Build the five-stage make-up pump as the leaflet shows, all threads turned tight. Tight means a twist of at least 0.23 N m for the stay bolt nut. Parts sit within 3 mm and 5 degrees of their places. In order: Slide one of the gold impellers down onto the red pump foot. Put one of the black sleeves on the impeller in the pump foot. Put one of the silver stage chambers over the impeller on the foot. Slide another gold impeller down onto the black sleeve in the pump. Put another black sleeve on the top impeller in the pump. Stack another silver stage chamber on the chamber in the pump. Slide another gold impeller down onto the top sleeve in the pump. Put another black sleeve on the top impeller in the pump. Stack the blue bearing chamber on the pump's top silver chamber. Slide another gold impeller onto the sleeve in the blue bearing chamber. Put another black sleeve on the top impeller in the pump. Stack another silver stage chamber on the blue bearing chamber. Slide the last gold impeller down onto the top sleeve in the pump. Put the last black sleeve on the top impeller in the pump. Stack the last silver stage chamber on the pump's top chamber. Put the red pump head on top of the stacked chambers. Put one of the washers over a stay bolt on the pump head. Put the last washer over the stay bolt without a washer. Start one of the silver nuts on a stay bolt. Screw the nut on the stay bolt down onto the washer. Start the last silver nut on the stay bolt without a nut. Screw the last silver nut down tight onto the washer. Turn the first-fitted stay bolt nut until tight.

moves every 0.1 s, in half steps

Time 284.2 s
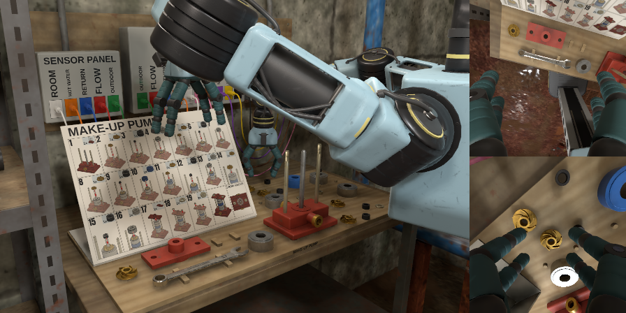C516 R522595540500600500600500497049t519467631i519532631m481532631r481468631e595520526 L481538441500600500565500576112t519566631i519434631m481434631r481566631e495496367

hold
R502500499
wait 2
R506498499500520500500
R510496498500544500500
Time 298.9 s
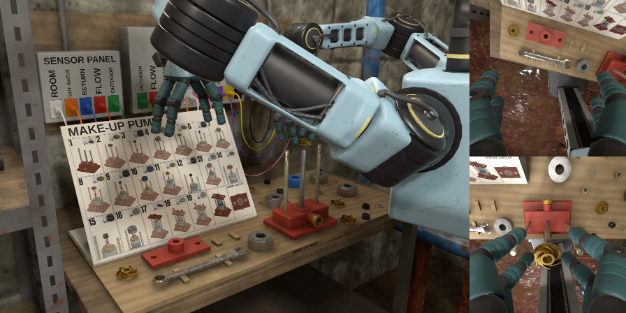C516 R539555489499600500581500558049t519467631i519532631m481526634r481474633e608499524 L481538441500600500565500576112t519566631i519434631m481434631r481566631e495496367

hold
hold
hold
R502508499
R503518497
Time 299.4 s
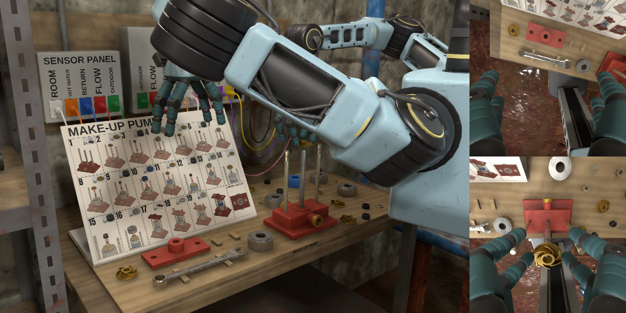C516 R539556489500600500581500558049t519467631i519532631m481526634r481474633e607499524 L481538441500600500565500576112t519566631i519434631m481434631r481566631e495496367

R503526497
R504528498
hold
R503510501
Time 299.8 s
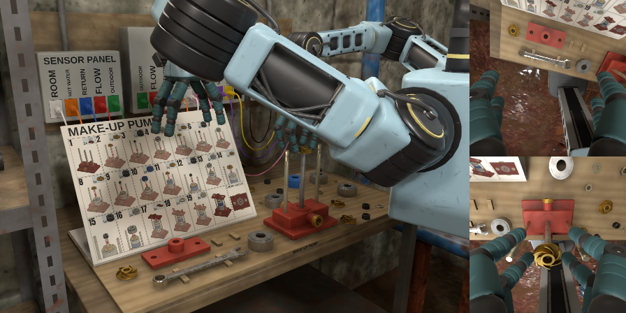C516 R539560488500600500581500558049t519467631i519532631m481526634r481474633e607500525 L481538441500600500565500576112t519566631i519434631m481434631r481566631e495496367

hold
hold
hold
R502500499m500489498r500511498
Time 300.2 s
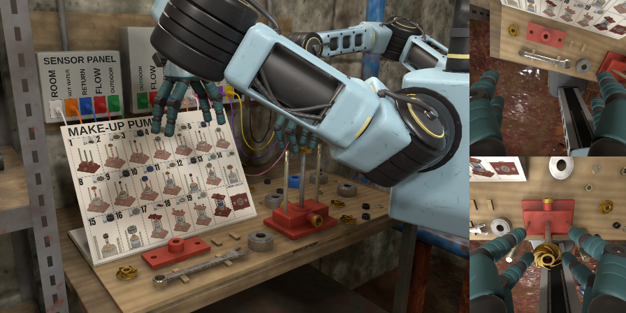C516 R539560488500600500581500558049t519467631i519532631m481526634r481474633e607501525 L481538441500600500565500576112t519566631i519434631m481434631r481566631e495496367

R502498499m500496499r500504499
Rt500501500i500499500m500501500r500499500
Rt500504500i500496500m500499500
R504494498m500499500r500501500
R504490498r500501500
R502484499t500502500
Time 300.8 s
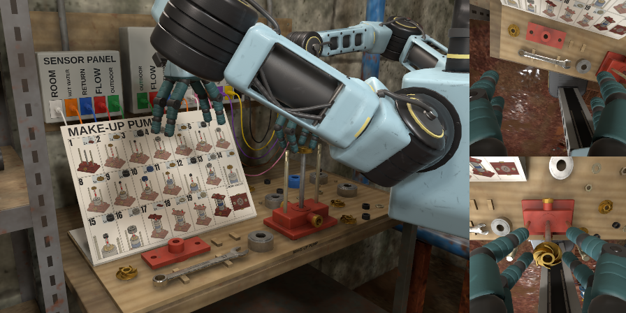C516 R539560488500600500581500558042t519471631i519529631m481527634r481473633e607500525 L481538441500600500565500576112t519566631i519434631m481434631r481566631e495496367

R502482499r500502500
Rr500501500
Rm500506498r500495498
Rm500504498r500496498
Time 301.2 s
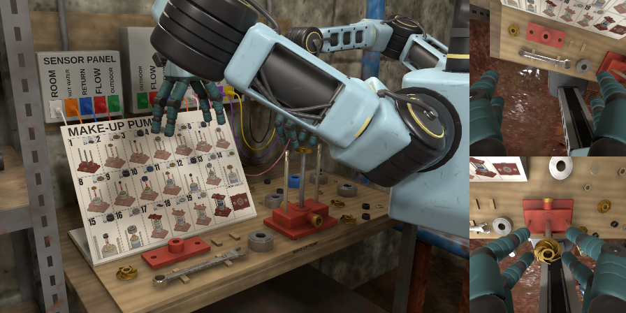C516 R539557488500600500581500558041t519472631i519529631m481527633r481473633e607500524 L481538441500600500565500576112t519566631i519434631m481434631r481566631e495496367

Rm500503498r500497498
Rm500500499r500500499
Rm500499499
Rr500501500
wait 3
R503500501496500495500t500511500i500488500m500488500r500512500
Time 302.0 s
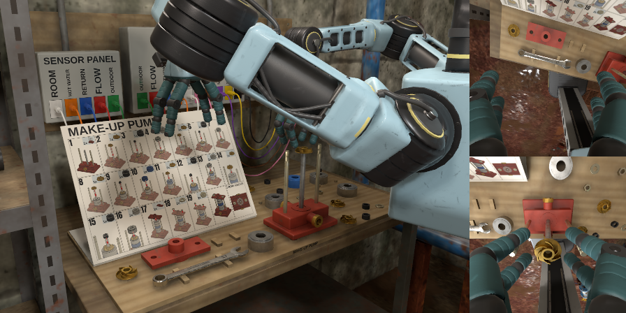C516 R539557488500600500581500558040t519472631i519528631m481529631r481471631e607500524 L481538441500600500565500576112t519566631i519434631m481434631r481566631e495496367

R503502501490500491500
R501504502484500488500t500511500i500488500m500488500r500512500
R501504502484500488500t500508498i500486496m500486496r500514496
R501504502484500488500t500503500i500497500m500497500r500503500
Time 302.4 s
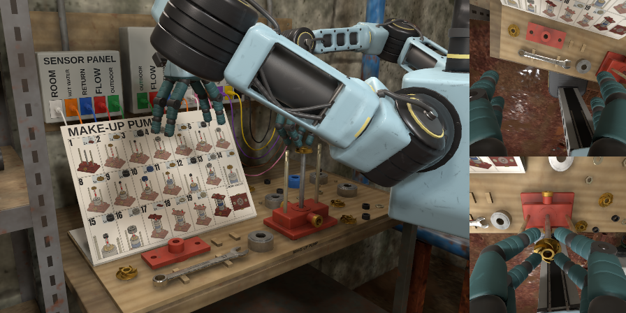C516 R539558488507599492581500558012t519485630i519513630m481514630r481486630e606502525 L481538441500600500565500576112t519566631i519434631m481434631r481566631e495496367

R503504501484500488500t500509497i500485494m500485494r500515494
R504504498482500488500t500498501i500502501m500502501r500498501e489512500
R502504499482500488500t500498501i500504501m500503501r500497501
R502506499484500489500m500507503
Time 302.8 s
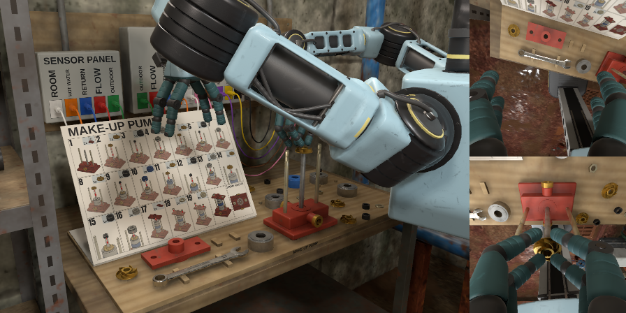C516 R539559488513598483581500558008t519486630i519511629m481511629r481489629e604504525 L481538441500600500565500576112t519566631i519434631m481434631r481566631e495496367

R502508499490500491500
R502512499490500493500i500502501r500498501
R504514498490500493500
R504518500490500491500r500498501
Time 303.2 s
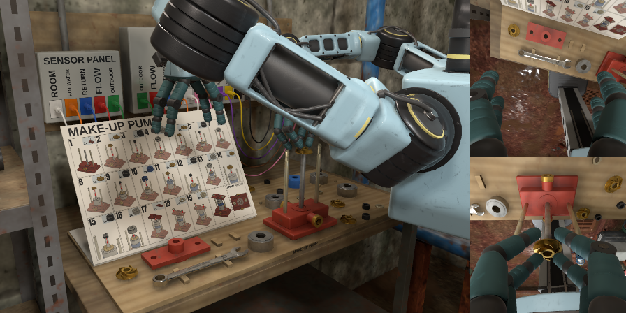C516 R539560488518595476581500558014t519485631i519515631m481514631r481486630e603506525 L481537441500600500565500576112t519566631i519434631m481434631r481566631e495496367

R504520500490500491500m500501501
R503526501490500493500m500502501
R503534501493500494500r500498501
R502552499m500503501
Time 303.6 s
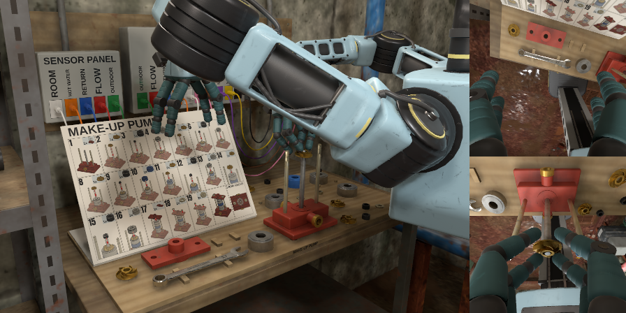C516 R540562488522593470581500558014t519485631i519516631m481514630r481486630e601509526 L481537441500600500565500576112t519566631i519434631m481434631r481566631e495496367

R504568500r500497501
R504578500m500504502r500496502
R504582500
R504582498
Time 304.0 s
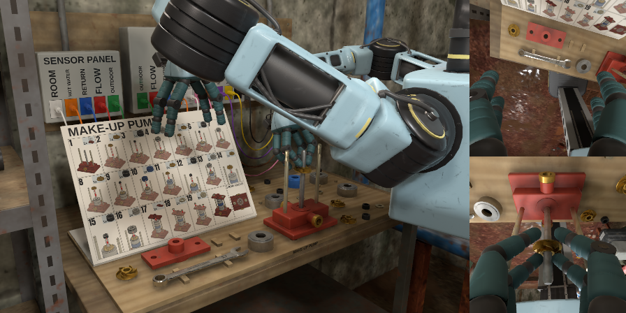C516 R540573488523592469581499559014t519485631i519516631m481514630r481486630e600513527 L481538441500600500565500576112t519566631i519434631m481434631r481566631e495496367

R504584500m500505503
R504584500r500495503
R504584500e492526501
R504582500501500502500r500494503
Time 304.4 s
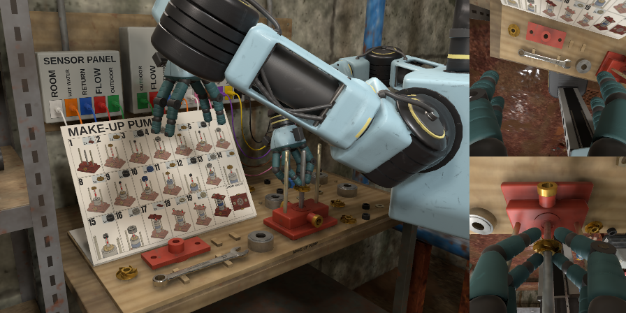C516 R540583488523592469581499558014t519485631i519516631m481514631r481486630e599518527 L481538441500600500565500576112t519566631i519434631m481434631r481566631e495496367

R504578500m500506502r500494503
R504566500
R504554498m500507503r500493503
R504546500
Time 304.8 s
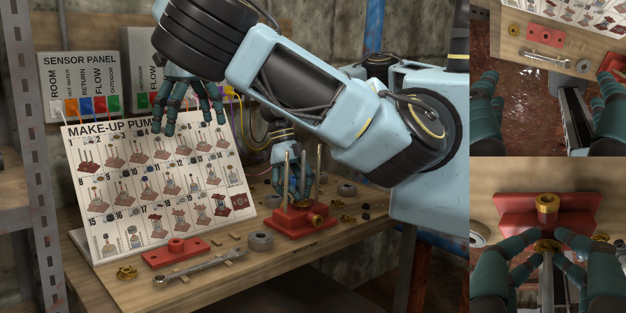C516 R540593488523592469581500559014t519485631i519516631m481514631r481486631e598522527 L481538441500600500565500576112t519566631i519434631m481434631r481566631e495496367

R504542500m500507503
Rm500508503r500492503
R506532499
R504530500r500491503
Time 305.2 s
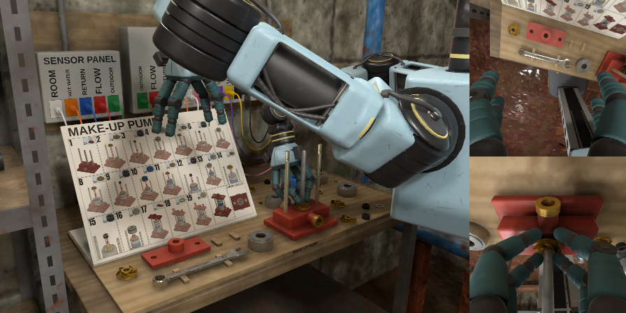C516 R540594488522593469581500559013t518486630i519515630m481514631r481487631e597523527 L481537440500600500565500576112t519566631i519434631m481434631r481566631e495496367

Rm500508502
R505520502t501498502i500501502m500509502r500490503
R505512502
R504506500t501497502i500502502
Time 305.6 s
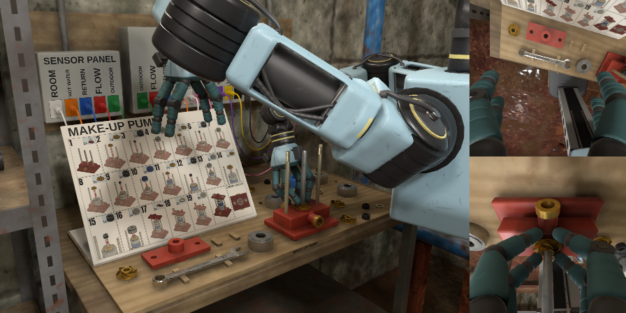C516 R540595488522593469581500559011t518487630i519513630m481517632r481485632e598523527 L481538440500600500565500576112t519566631i519434631m481434631r481566631e495496367

R504502500i500503502r500491502
R504500498t501496502m500501501
Ri500503501m500495498r500493501
Rt500497501i500503501m500494498r500496501
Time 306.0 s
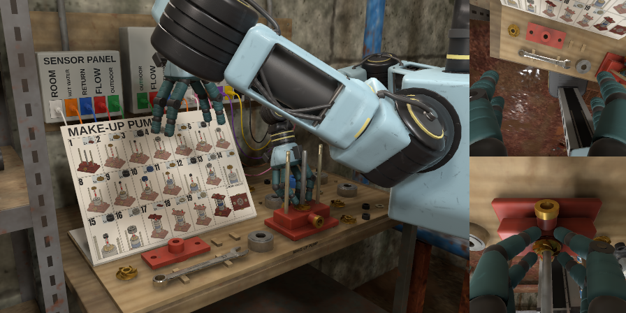C516 R540594488522593469581500558014t519485632i519515632m481519632r481478633e598523528 L481538441500600500565500576112t519566631i519434631m481434631r481566631e495496367

Rm500495498r500504498
R504502498i500500499r500507498
hold
R500490504t499490500i500507499m500506500r500497499
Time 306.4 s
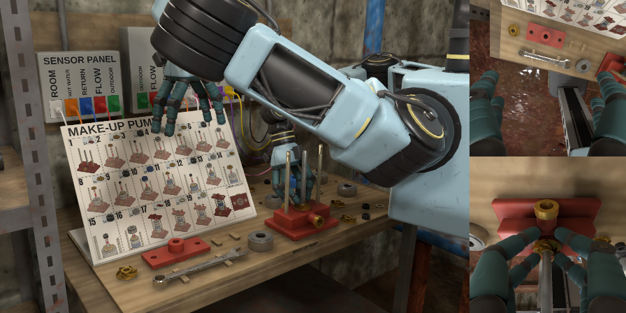C516 R540594488522593469581500558016t519484632i519516631m481516631r481483631e598522528 L481537441500600500565500576112t519566631i519434631m481434631r481566631e495496367

R492470517t499489499
R485452531500504500500t500492499i500506500
R482444543503510501500t500500499
R484456559505530502500
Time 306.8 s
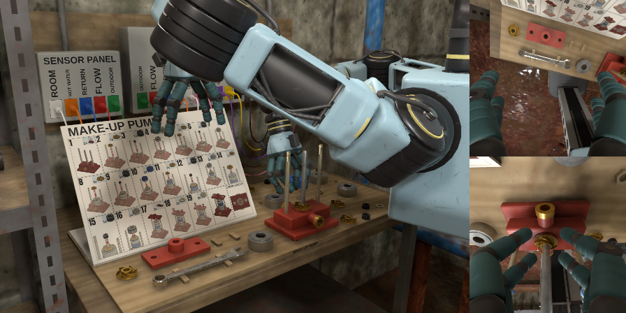C516 R537587493521593469583500556031t518475631i519522631m481522631r481478631e598520528 L481537441500600500565500576112t519566631i519434631m481434631r481566631e495496367

R491476580508560503500t500503500
R499496598513586505500
R505510611517604504500e572486525
R506516613519612503500
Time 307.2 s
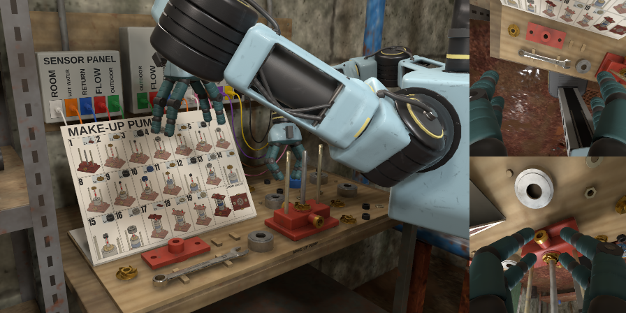C516 R536586507507595469598499519029t518477631i519522631m481522631r481477631e607518531 L481537441500600500565500576112t519566631i519434631m481434631r481566631e495496367

R505516611520616500500
R503516608520618496500
R503516606518618492500
R501516602516618491500
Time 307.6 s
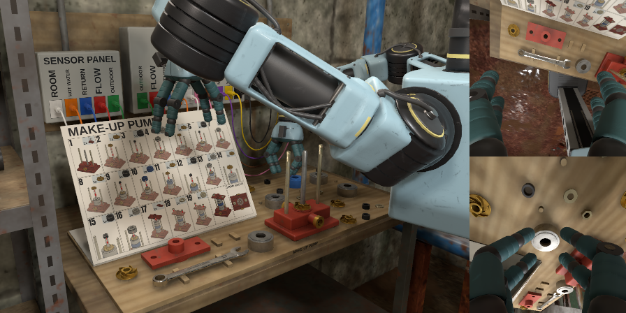C516 R536589528490598483584499445029t518477631i519522631m481522631r481477631e615516533 L481537441500600500565500576112t519566631i519434631m481434631r481566631e495496367

R499518597515616489500e489486494
R495518594513616485500
R491518594512616484500
R488518593508616483500e445518489
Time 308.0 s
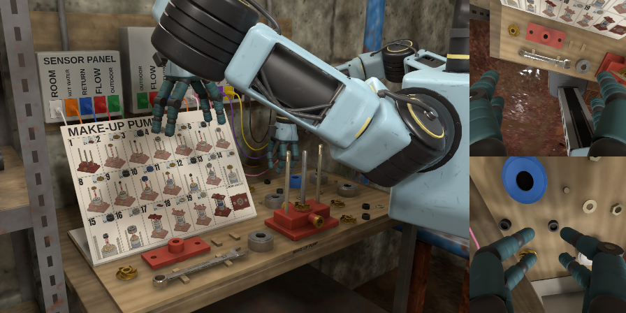C516 R535592542491599495539499408029t518477631i519522631m481522631r481477631e613515532 L481537441500600500565500576112t519566631i519434631m481434631r481566631e495496367

R485518590505614482500e434532485
R483522577502600484500
R487528560501576487500
R492524536501548493500
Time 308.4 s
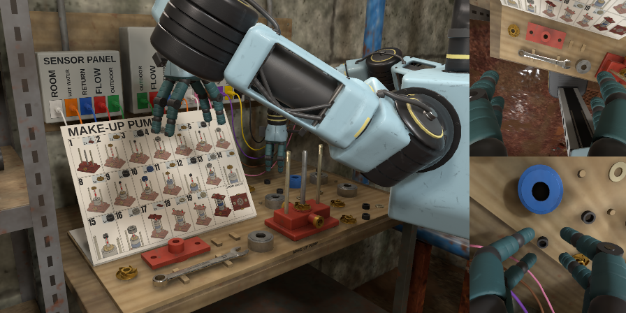C516 R533596558500600499478499403029t518477631i519522631m481522631r481477631e602520530 L481538441500600500565500576112t519566631i519434631m481434631r481566631e495496367

R496516517503524497500
R499506503502510499500
hold
hold
hold
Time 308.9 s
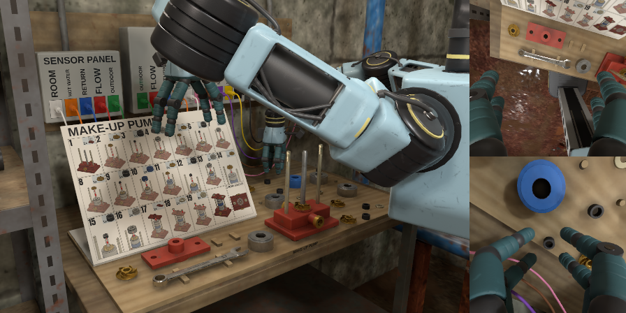C516 R532598559501600500470500404029t518477631i519522631m481522631r481477631e600522528 L481537441500600500565500576112t519566631i519434631m481434631r481566631e495496367

hold
hold
R504510498
R503524497
R503536497
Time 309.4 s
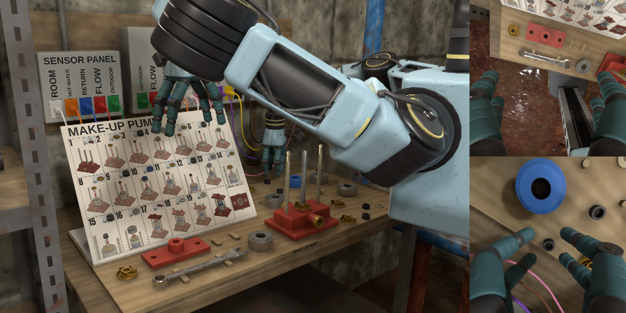C516 R532600559501600500471500404029t518477631i519522631m481522631r481477631e599523528 L481537441500600500565500576112t519566631i519434631m481434631r481566631e495496367

R501540497
R502538499
R502534499501500502500
R504522498
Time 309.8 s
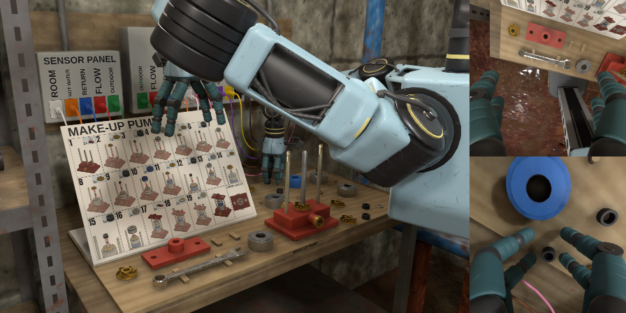C516 R532607559500600500471500404029t518477631i519522631m481522631r481477631e598526528 L481538441500600500565500576112t519566631i519434631m481434631r481566631e495496367

hold
hold
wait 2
Rm500489501r500511501
hold
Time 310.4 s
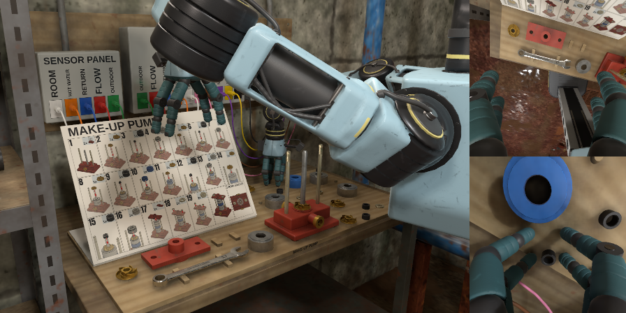C516 R532608559500600500471500404029t518477631i519522631m481521631r481479631e598527528 L481538441500600500565500576112t519566631i519434631m481434631r481566631e495496367

Rm500489500r500511500
R501498497m500489499r500511499
Rm500485496r500515496
Rm500485496r500515496
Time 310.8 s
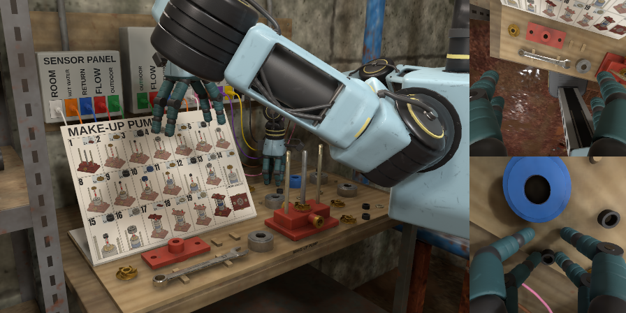C516 R532607559500600500471500404029t518477631i519522631m481515634r481485634e598527528 L481537441500600500565500576112t519566631i519434631m481434631r481566631e495496367

hold
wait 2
R503480497500496500500
R506458489500486500500
R511434465500460500500
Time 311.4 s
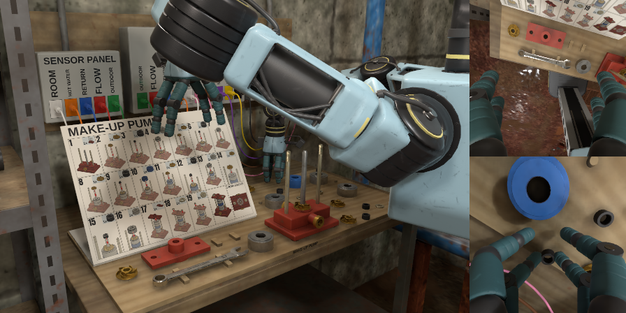C516 R532604558500600500475500403029t518477631i519522631m481515634r481485634e599525529 L481538441500600500565500576112t519566631i519434631m481434631r481566631e495496367

R518422436500430500500
R522418412498404501500
R523416398498390501500
R521416393499382498500
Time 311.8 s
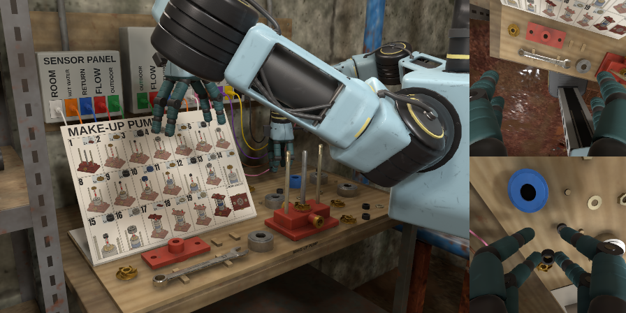C516 R535592546499600500519500402029t518477631i519522631m481515634r481485634e608516531 L481537441500600500565500576112t519566631i519434631m481434631r481566631e495496367

R517418390499380498500e529452496
R514418387499380498500
R512418383499380498500
R511418381499380498500
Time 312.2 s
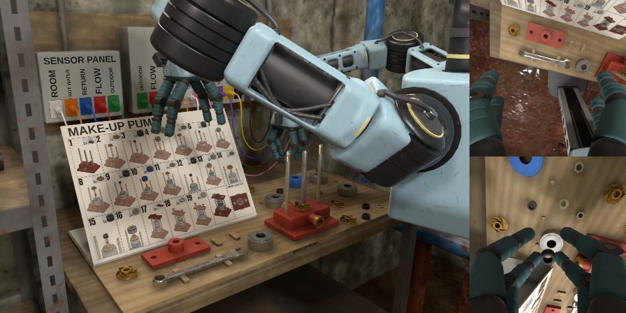C516 R537577525500600501582501443029t518477631i519522631m481515634r481485634e613509530 L481538441500600500565500576112t519566631i519434631m481434631r481566631e495496367

R509418380499378498500
R507420377497378499500
R507420372497380499500
R507424372497384499500e475470478
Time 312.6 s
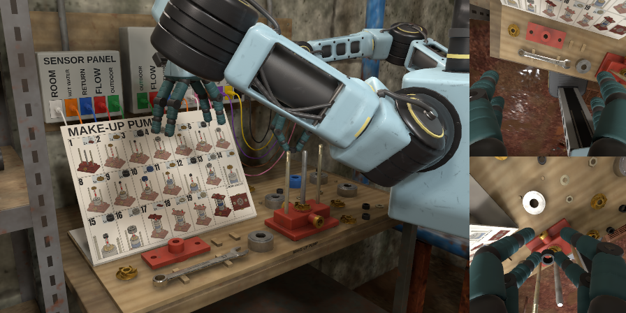C516 R538565508500600500600500500029t518477631i519522631m481515634r481485634e612504528 L481538441500600500565500576112t519566631i519434631m481434631r481566631e495496367

R510432378497392499500e470470476
R511450399499412498500
R508470424498434501500
R507486456498460501500
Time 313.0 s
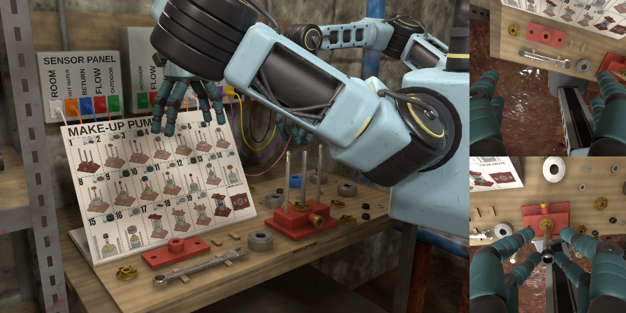C516 R539556489500600500584500554029t518477631i519522631m481515634r481485634e608499525 L481538441500600500565500576112t519566631i519434631m481434631r481566631e495496367

R504496479
hold
hold
hold
R503508497
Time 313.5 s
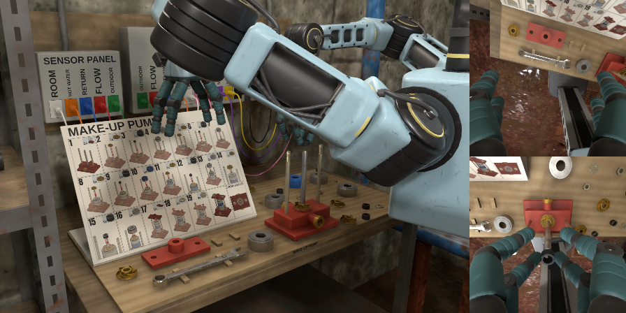C516 R540555488500600500581500558029t518477631i519522631m481515634r481485634e607500524 L481538441500600500565500576112t519566631i519434631m481434631r481566631e495496367

R503518497499500498500
R503526497
R504528498
R504528498
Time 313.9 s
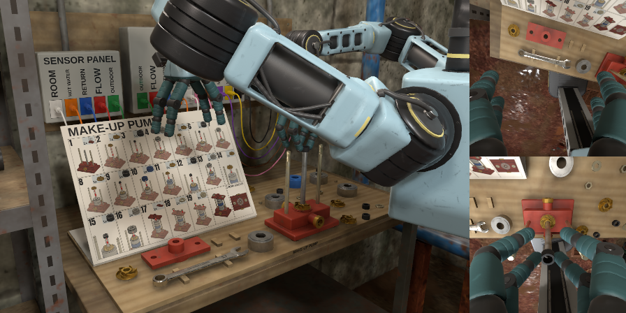C516 R540560487501600499581500558029t518477631i519522631m481515634r481485634e606501525 L481538441500600500565500576112t519566631i519434631m481434631r481566631e495496367

R502526499497500499500
R501524502490500493500
R501520502484500489500
R501520502478500485500
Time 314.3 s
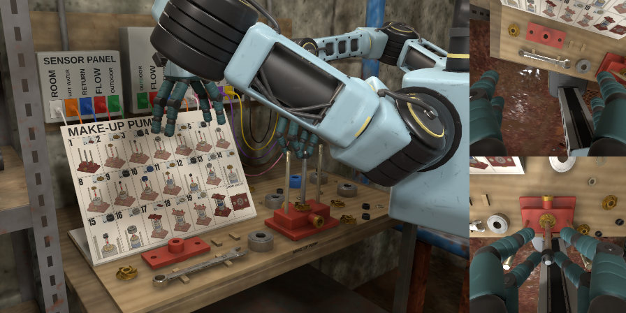C516 R540564487505600494581500558029t518477631i519522631m481515634r481485634e605504526 L481538441500600500565500576112t519566631i519434631m481434631r481566631e495496367

R501520502475502483500
R501520502474502481500
R501520502474500481500
R501520502475500483500
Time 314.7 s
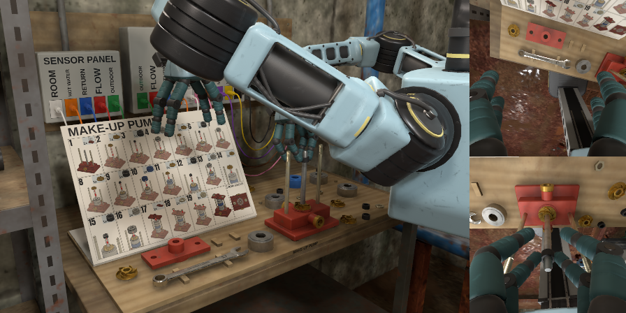C516 R540567488514597481582499558029t518477631i519522631m481515634r481485634e603509527 L481538441500600500565500576112t519566631i519434631m481434631r481566631e495496367

R500522500476500484500
R502532499482500488500
R502546499
R504562498497500497500
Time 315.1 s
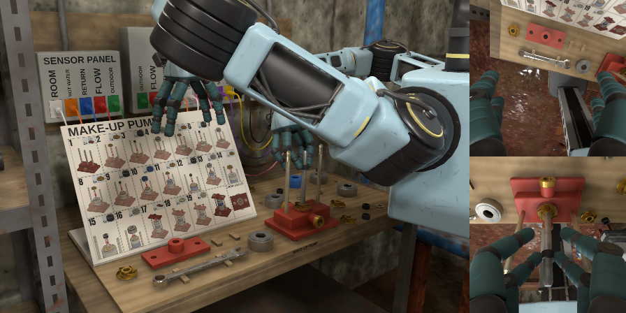C516 R539573488522593469581500558029t518477631i519522631m481515634r481485634e601514527 L481538441500600500565500576112t519566631i519434631m481434631r481566631e495496367

R503574497e489526500
R503580497
R503580497
R503568497
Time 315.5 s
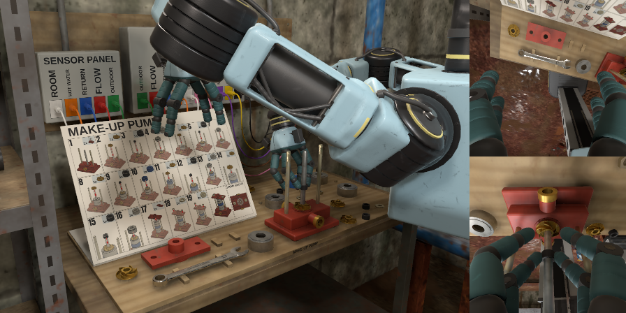C516 R539586488523592469581500558029t518477631i519522631m481515634r481486634e599519528 L481538441500600500565500576112t519566631i519434631m481434631r481566631e495496367

R505554498
R503540497
R503530497
R503520497
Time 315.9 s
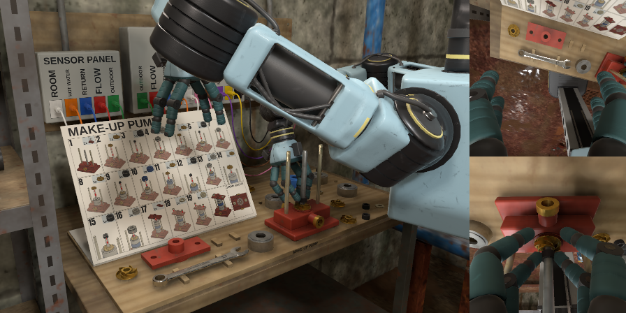C516 R539593488522593469582500558029t518477631i519522631m481515634r481486634e598523528 L481538441500600500565500576112t519566631i519434631m481434631r481566631e495496367

hold
hold
hold
hold
Rm500510500r500490500
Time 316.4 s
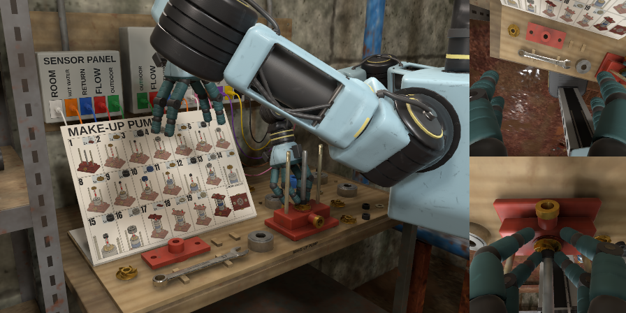C516 R539594488522593469581500558029t518477631i519522631m481515634r481486634e598523528 L481538441500600500565500576112t519566631i519434631m481434631r481566631e495496367

Rm500512500r500488500
Rm500512499r500488499
Rr500493499
Rm500500498r500500498
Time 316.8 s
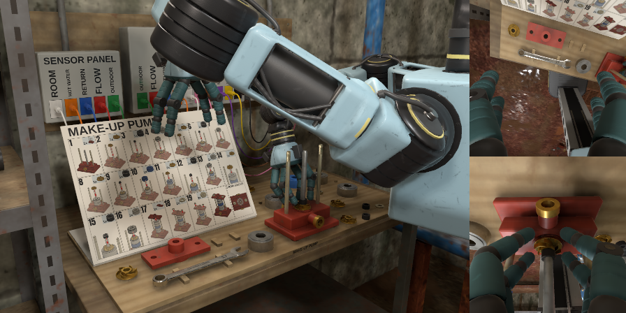C516 R540594487522593470581500558029t518477631i519522631m481527633r481474633e598523528 L481537441500600500565500576112t519566631i519434631m481434631r481566631e495496367

Rm500497498r500503498
hold
Rm500497499
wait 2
R499490507t500498500i500502500m500501500r500498500
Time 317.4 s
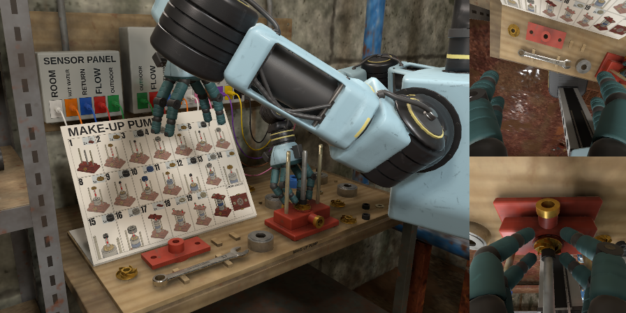C516 R539594488522593470581500558029t518477631i519522631m481523631r481477631e598523528 L481538441500600500565500576112t519566631i519434631m481434631r481566631e495496367

R491480515
R484468524
R483466527
R487474521
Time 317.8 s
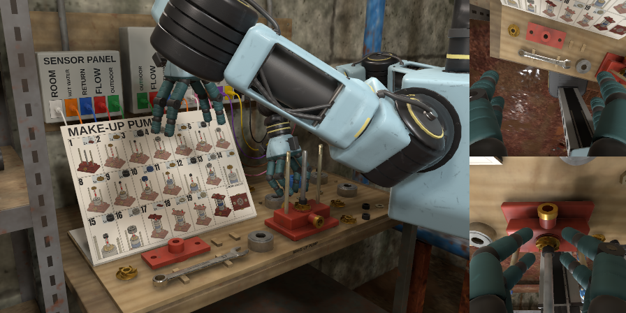C516 R537589491522593469581500558033t518475631i519524631m481524632r481476631e597522527 L481538441500600500565500576112t519566631i519434631m481434631r481566631e495496367

hold
hold
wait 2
Rt500498500i500502500m500503500r500498500
Rt500488503i500512503m500513503r500488503
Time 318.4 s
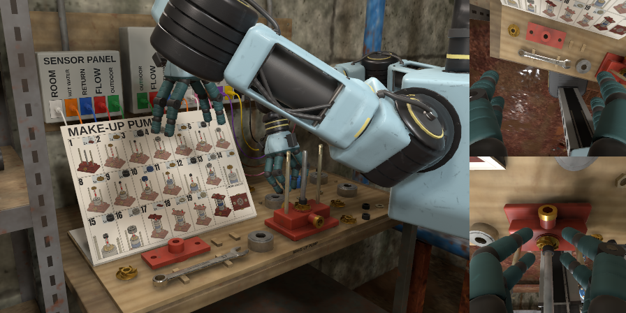C516 R536588492522593470581500558033t518475631i519525631m481524632r481475631e597521527 L481538441500600500565500576112t519566631i519434631m481434631r481566631e495496367

Rt500473503i500527503m500527503r500473503
Rt500467501i500536500m500536500r500464500
Rt500470497i500532497m500532497r500468497
hold
